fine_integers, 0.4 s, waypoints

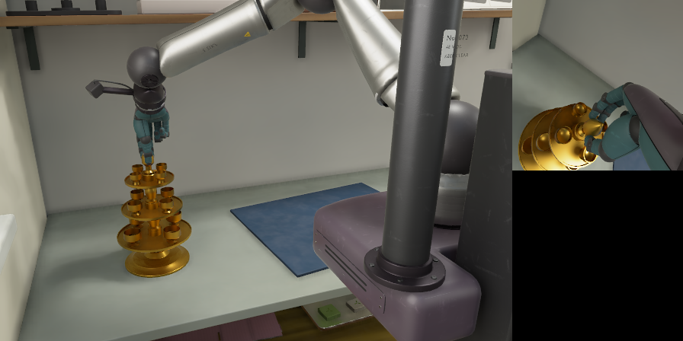R 559 378 269, 0 0 -100, 100 -6 0, 24, tips 15 25 124, 24 64 126, 7 64 126, -10 40 66, -21 39 60. Base. Camera -417 456 569, 89 -31 -34, -33 -94 -1
55943,37826,26927,22838,21548,-78,2410,1479,2459,12405,2384,6380,12554,655,6358,12560,-982,4017,6582,-2134,3912,5993,0,0,0

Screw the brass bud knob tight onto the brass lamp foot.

55831,37892,26915,22860,21578,-55,433,1769,5209,11566,2184,5075,12024,543,5114,11927,-981,4016,6202,-2038,3964,5600,-18,15,2
